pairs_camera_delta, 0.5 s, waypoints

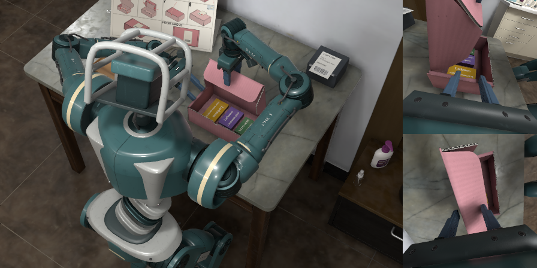R 102 -191 1801, 2 58 81, -58 67 -46, 50. L -16 -146 1913, 71 69 11, -58 67 -46, 42. Base. Camera 1569, -1 -58 -82

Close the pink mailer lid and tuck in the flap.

R: position x=-25 y=+63 z=+24 rotation rx=+5.1 ry=+2.8 rz=-2.2 grip=+11 | L: position x=+0 y=+2 z=+4 rotation rx=+0.1 ry=-0.3 rz=+0.2 grip=-3 | base forward=-1 left=+0 turn_left=+0.0
